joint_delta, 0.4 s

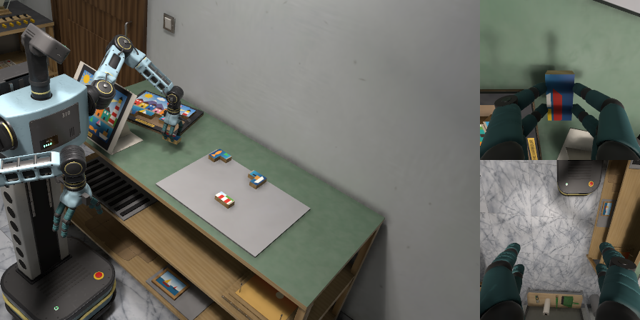R joints 113 48 -97 102 -73 97 144, 461 -192 290, 0 0 -100, 0 100 0, 112, tips 19 -66 131, 19 66 131, -19 66 131, -19 -66 131. L joints 59 131 -97 112 -81 54 -103, 152 584 73, 0 0 -100, 17 -99 0, 34, tips 18 25 131, 19 -26 131, -19 -26 131, -19 25 131. Torso joints 702. Base. Camera 1298 -786 1301, -39 70 -59, 81 57 15

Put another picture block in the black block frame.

R498498499495499499497500 L499497502499499501503485t500491498i500515496m500514496r500486496 B385530500
